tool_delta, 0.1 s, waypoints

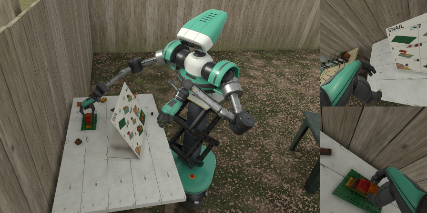R -426 945 1280, -1 100 -1, -99 -1 -15, 26, tips 15 25 124, 24 65 126, 6 66 125, -10 43 55, -22 42 51. L 73 736 965, 0 100 0, 77 0 63, 53, tips 15 -13 124, 24 -81 126, 6 -81 125, -10 -40 66, -21 -39 60. Base. Camera 1001, 3 55 83, 100 -5 0

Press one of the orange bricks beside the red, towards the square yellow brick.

R500501506501499498486t503529489i498484495m499486494r500500500l501500501 L500500499500500500499t500499500i500500500m500500500r500500500l500500500 B500500500
